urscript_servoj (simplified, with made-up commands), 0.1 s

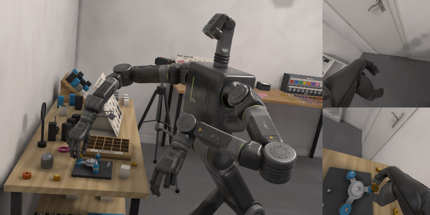R joints 79 37 -99 87 72 -38 14, 539 -100 67, -1 -1 -100, 72 69 -1, 29, tips 15 25 124, 23 69 126, 6 69 125, -10 40 64, -21 39 59. L joints 33 69 -46 137 32 -98 92, 359 322 133, 0 0 -100, -81 -59 0, 45, tips 15 -17 124, 24 -77 126, 7 -76 126, -10 -40 66, -22 -39 60. Torso joints 331. Base. Camera 832 1214 690, -42 -87 -27, -91 40 14
right: servoj([1.3782, 0.6372, -1.7239, 1.5238, 1.2573, -0.6601, 0.2462])
right: rq_move(178)
right: set_thumb([0.015, 0.025, 0.124])
right: set_index([0.023, 0.069, 0.126])
right: set_middle([0.006, 0.069, 0.125])
right: set_ring([-0.010, 0.040, 0.064])
right: set_little([-0.021, 0.039, 0.059])
left: servoj([0.5821, 1.2041, -0.8018, 2.3968, 0.5650, -1.7066, 1.5995])
left: rq_move(136)
left: set_thumb([0.015, -0.017, 0.124])
left: set_index([0.024, -0.077, 0.126])
left: set_middle([0.007, -0.076, 0.126])
left: set_ring([-0.010, -0.040, 0.066])
left: set_little([-0.022, -0.039, 0.060])
set_torso([0.331])
set_base([0.000, 0.000, 0.0000])

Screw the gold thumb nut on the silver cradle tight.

right: servoj([1.3546, 0.6201, -1.6741, 1.4103, 1.6106, -0.6792, -0.3088])
right: rq_move(177)
right: set_ring([-0.010, 0.040, 0.066])
right: set_little([-0.021, 0.039, 0.060])
left: rq_move(135)
left: set_index([0.024, -0.076, 0.125])
left: set_middle([0.007, -0.076, 0.125])
left: set_ring([-0.010, -0.041, 0.066])
left: set_little([-0.021, -0.039, 0.060])
set_base([0.000, 0.000, 0.0001])
